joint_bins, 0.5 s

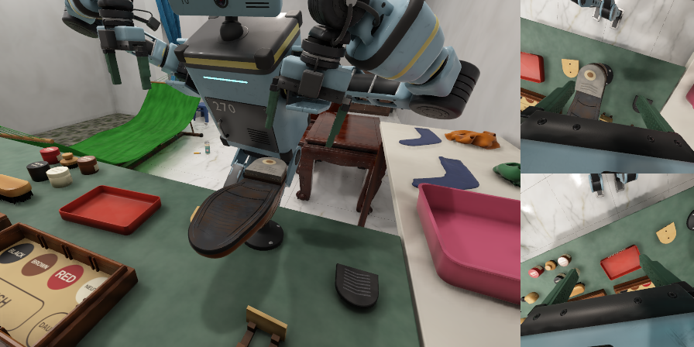R joints 151 32 -89 109 -61 97 -102, 417 -112 302, 0 0 -100, 0 100 0, 110. L joints 124 74 -65 118 114 -108 62, 392 345 255, -3 -18 -98, -21 96 -17, 110. Torso joints 356. Base. Camera 825 503 400, -77 -43 -47, -50 86 3

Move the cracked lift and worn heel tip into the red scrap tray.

127 128 128 128 128 128 128 255 160 111 97 128 122 121 134 255 129 128 128 128
